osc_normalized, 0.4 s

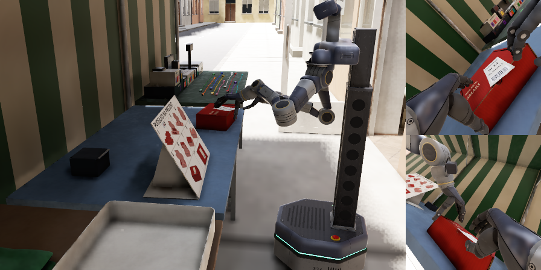R 470 5 901, 63 57 -52, 39 34 85, 26, tips 15 26 124, 21 67 125, 4 67 125, -12 68 122, -28 71 109. L 532 144 894, 41 -1 -91, -85 34 -39, 96, tips 15 12 123, 21 -106 124, 4 -106 126, -12 -107 122, -28 -104 102. Base. Camera 86 2020 1398, 28 -91 -31, -96 -29 -1

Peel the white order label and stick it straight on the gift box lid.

[0.175, 0.109, -0.057, -0.014, 0.005, -0.039, 0.47, 0.000, -0.020, 0.009, 0.000, 0.020, 0.002, 0.000, 0.008, 0.002, 0.000, 0.000, 0.000, 0.000, 0.000, 0.000, 0.021, 0.004, -0.160, 0.009, -0.031, -0.007, -1.00, 0.000, 0.000, 0.000, 0.000, 0.000, 0.000, 0.000, 0.000, 0.000, 0.000, 0.000, 0.000, 0.000, 0.000, 0.000, 0.000, 0.000, 0.000]
